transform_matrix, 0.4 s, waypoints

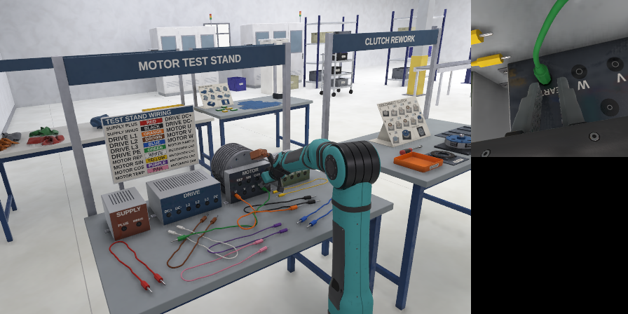R 754 -181 70, 70 1 -71, -1 100 0, 21. Base. Camera -437 643 735, 82 -46 -33, -51 -86 -5
matrix: -0.710 -0.011 0.704 0.754 -0.009 1.000 0.007 -0.181 -0.704 -0.001 -0.710 0.070; gripper: 0.021
base: 0.000 0.000 0.000

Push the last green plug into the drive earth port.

matrix: -0.676 -0.470 0.568 0.709 -0.362 0.883 0.299 -0.037 -0.642 -0.004 -0.767 0.100
